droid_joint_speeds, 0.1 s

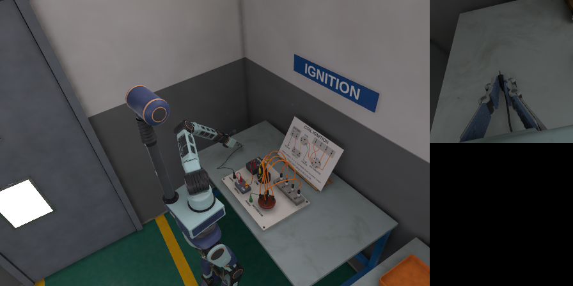R joints -68 75 -38 81 -7 6 -110, 618 390 45, 67 0 -74, 0 -100 0, 12. Torso joints 445. Base. Camera -394 -944 1518, 39 66 -65, 78 -60 -14

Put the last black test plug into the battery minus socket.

[0.74, -0.67, 0.71, -0.14, 0.42, 1.02, -0.86, 1.00, -0.004, 0.000, 0.000, 0.00]
